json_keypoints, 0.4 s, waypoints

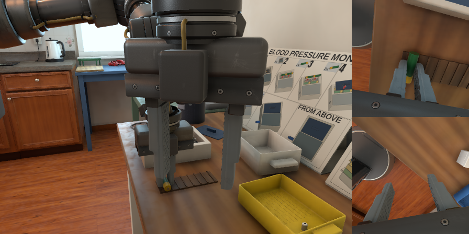R 385 -257 188, 0 0 -100, 77 -64 0, 54. L 436 -15 20, 0 1 -100, 100 -8 0, 13. Camera 292 -447 310, 35 88 -32, 93 -37 -1
{"right": {"points": [384.4, -257.2, 307.6, 356.3, -233.4, 187.6, 413.5, -280.8, 187.7]}, "left": {"points": [435.9, -15.3, 139.6, 452.5, -15.8, 19.6, 419.5, -13.3, 19.6]}}

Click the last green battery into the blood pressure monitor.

{"right": {"points": [384.4, -257.2, 307.7, 356.3, -233.3, 187.6, 413.5, -280.7, 187.7]}, "left": {"points": [462.8, 9.9, 203.9, 472.9, 7.6, 83.9, 453.5, 13.5, 83.9]}}
